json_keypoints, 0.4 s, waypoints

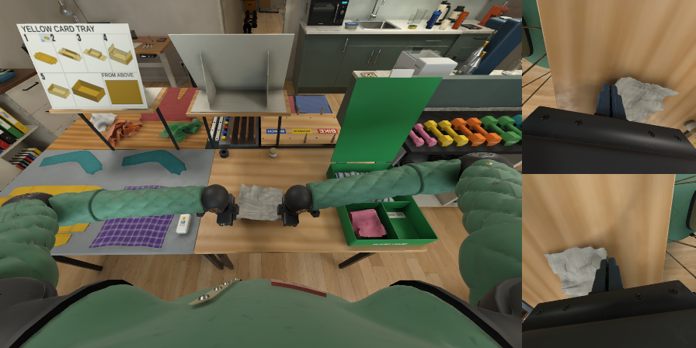R 438 -96 77, 14 10 -99, -99 0 -14, 2. L 439 117 76, 13 -14 -98, 99 -1 13, 2. Base. Head 0 52. Camera 136 1 764, 61 0 -79, 0 -100 0
{"right": {"points": [421.7, -108.6, 195.4, 449.2, -96.1, 78.7, 426.9, -96.0, 75.7]}, "left": {"points": [423.6, 133.2, 194.3, 450.1, 116.5, 77.9, 428.6, 116.6, 75.0]}, "base": [0.0, 0.0, 0.000], "head": [0.002, 0.906]}

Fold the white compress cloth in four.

{"right": {"points": [450.4, -108.4, 211.3, 469.8, -96.0, 93.0, 446.3, -96.0, 91.5]}, "left": {"points": [452.2, 133.3, 210.1, 470.9, 116.6, 92.2, 447.8, 116.7, 90.8]}, "head": [0.000, 0.905]}
